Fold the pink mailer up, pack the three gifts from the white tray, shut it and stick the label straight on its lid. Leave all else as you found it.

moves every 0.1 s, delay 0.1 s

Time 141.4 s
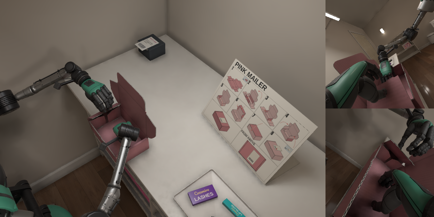C549 R450753425509599507448498585052t514513624i521582625m504578625r487580622l473582610e442717322 L429725447543579456444561556035t515478624i521428625m504428625r488427622l472424609e322724458

Rt501506500i500496501m500501500 L478502533498499499500t500504500i500497500m500497500r500497500l500498500e484495506
L477498534498499498500
Rt501505500 L475497534497499497500t500505500i500495500m500495500r500495500l500495500
L472500534495498495500i500496500m500496500
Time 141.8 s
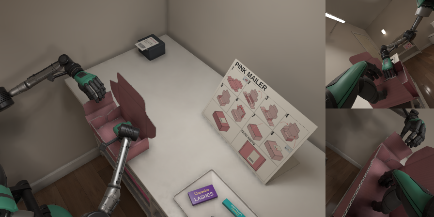C549 R450753425508599507448498585052t514513624i521581625m504579625r487580622l473582610e442717322 L419724460545577455445564554041t515482624i521425625m504426625r488425622l472423610e315722460

Rt501506500 L472510532494498494500t500504500i500496500m500496500r500496500l500496500
Rt501507500 L477523526494499494500t500502500m500497500
L486531518495500495500
L495530509496500497500
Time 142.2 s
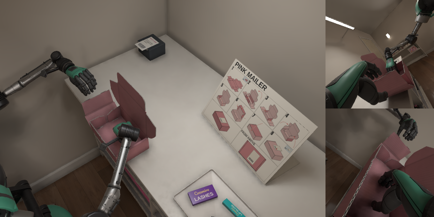C549 R450753425508599508448498585052t514513624i520581625m504579625r487580622l473582610e442717322 L408727472553570451450572548049t515486624i521421625m504421625r488420622l472418610e310724459

L501521504
L502511501499500500500
hold
hold
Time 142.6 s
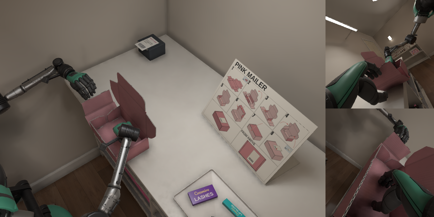C549 R450753425508599508448498585052t514513624i520581625m504579625r487580622l473582610e442717322 L407735474555566448452575545050t515486624i521421625m504420625r488420622l472418610e311726457

hold
hold
hold
L502502502
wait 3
L506505497
L510508492
